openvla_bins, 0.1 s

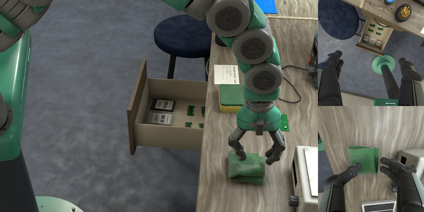R 223 113 1039, 8 78 62, 99 1 -15, 42, tips 0 -30 146, 12 29 147, -12 29 147. L 50 -459 1501, 2 78 62, 19 61 -77, 126, tips 0 75 145, 12 -74 147, -12 -74 147. Camera 1553, -2 -78 -62

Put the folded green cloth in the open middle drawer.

119 129 130 127 135 119 144 128 124 128 128 132 128 128 133 128 128 128 128 128 128 128 255 128 128 128 128 128 128 128 128 128
